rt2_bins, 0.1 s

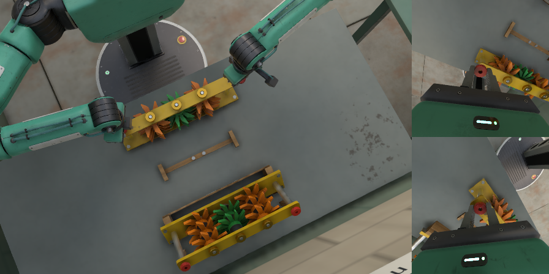R 403 -182 161, 1 1 -100, -89 46 0, 28. L 424 210 214, 1 1 -100, 26 -96 -1, 28. Base. Camera 712 -60 1367, -14 8 -99, 43 90 1

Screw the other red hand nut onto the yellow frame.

0 128 128 128 128 128 128 213 123 124 127 128 128 128 255 128 128 128
